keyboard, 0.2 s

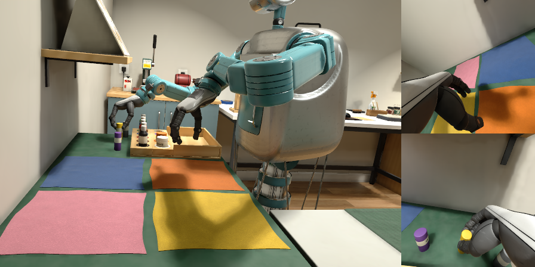R -290 264 1152, -6 87 -49, -99 0 12, 17, tips 15 30 124, 22 61 126, 4 63 125. L -20 201 820, 0 100 0, 67 0 74, 60, tips 15 -10 124, 21 -85 125, 4 -84 125. Base. Camera 1131, 2 22 97, 100 -9 0

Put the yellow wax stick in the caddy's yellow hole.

R> d3 r27 x15
